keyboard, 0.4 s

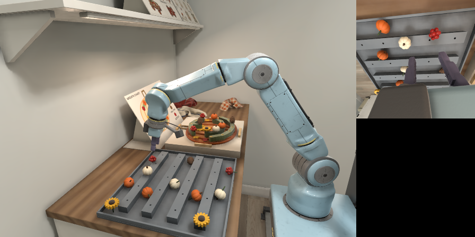R -105 376 746, -19 98 4, 18 0 98, 44. Base. Camera 1363, -1 34 94, 100 4 0

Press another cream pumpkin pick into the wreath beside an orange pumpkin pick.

> a25 f31 s41 q3 j1
